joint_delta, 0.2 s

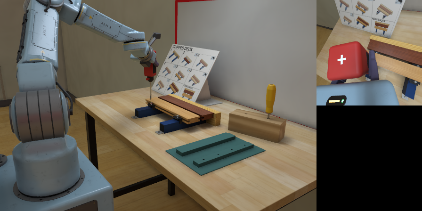R joints -78 49 -67 106 -49 -38 -79, 603 354 229, 74 39 -55, 47 -88 0, 41. Torso joints 518. Base. Camera -52 -665 431, 52 80 -31, 84 -55 0

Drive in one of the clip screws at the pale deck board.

R502507502505518493490491 B500500500
